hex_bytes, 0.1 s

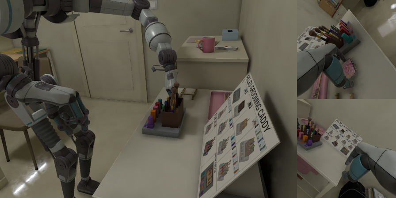R -233 315 489, 22 97 -2, 97 -22 -10, 13, tips 21 34 153, 23 82 155, 9 55 93. L 120 509 998, 31 95 -3, 11 0 99, 54, tips 20 -7 153, 21 -108 154, 9 -54 92. Base. Camera 528, -3 44 90, 100 7 0

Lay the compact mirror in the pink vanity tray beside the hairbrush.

800800800800800800E2A800800800800800800800800800800800800800800800B4A800800800800800800800800800800800800
